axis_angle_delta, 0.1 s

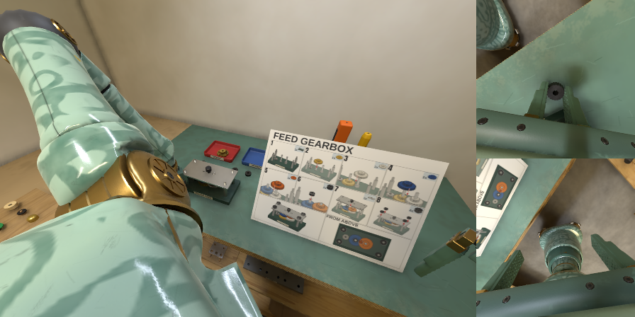R 411 -26 249, 0 0 -100, 0 -100 0, 110. L 123 546 18, 0 0 -100, 8 100 0, 25. Base. Head 62 39. Camera 131 76 524, 37 69 -63, 88 -47 0

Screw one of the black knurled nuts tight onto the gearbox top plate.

right position: 0.0 0.0 0.0
left position: 0.0 0.1 2.4; rotation: 0.01 0.01 1.00 6.7; gripper: 0.0
base: 0.0 0.0 0.0
